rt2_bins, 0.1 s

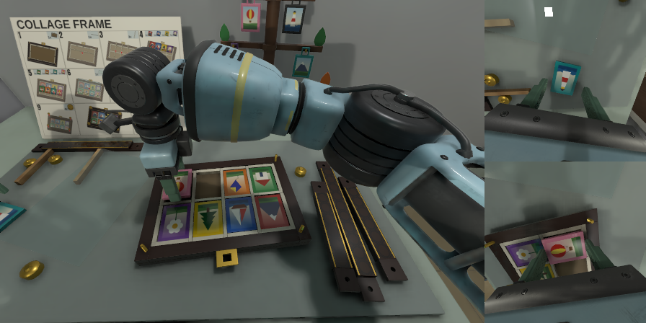R 533 97 57, 0 1 -100, 100 1 0, 73. L 511 459 63, -1 0 -100, -93 36 1, 67. Base. Camera 251 -9 372, 71 -8 -70, -11 -99 0

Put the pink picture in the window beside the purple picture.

0 128 128 126 128 128 128 95 128 128 128 128 128 128 100 128 128 128
